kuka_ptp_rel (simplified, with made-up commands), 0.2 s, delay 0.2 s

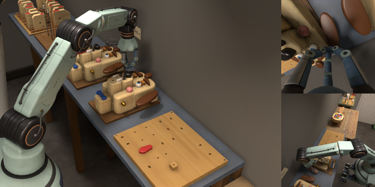R joints -33 37 59 -7 79 0, 511 317 128, 0 -6 -100, 82 56 -4, 0, tips 0 -7 147, 6 4 147, -6 4 147. Torso joints 275. Base. Camera -16 -933 957, 35 73 -59, 91 -42 2

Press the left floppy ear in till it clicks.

PTP_REL {A1 0.19, A2 1.31, A3 -0.01, A4 0.13, A5 -1.37, A6 0.04}
SET_thumb({thumb_x 0.0, thumb_y -1.2, thumb_z 0.1})
SET_index({index_x 1.1, index_y 0.8, index_z 0.6})
SET_middle({middle_x -1.2, middle_y 0.8, middle_z 0.6})
